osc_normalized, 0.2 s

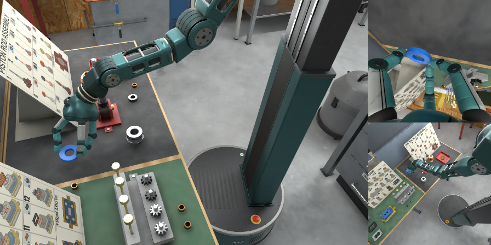R 587 291 915, 12 56 -82, -98 22 1, 37, tips 0 -63 154, 8 5 153, -6 4 152. Camera 340 833 1609, -6 -68 -73, -100 4 4

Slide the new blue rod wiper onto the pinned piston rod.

[0.006, -0.017, 0.034, 0.000, 0.000, 0.000, 0.71, 0.000, 0.000, 0.000, 0.000, 0.000, 0.000, 0.000, 0.000, 0.000]
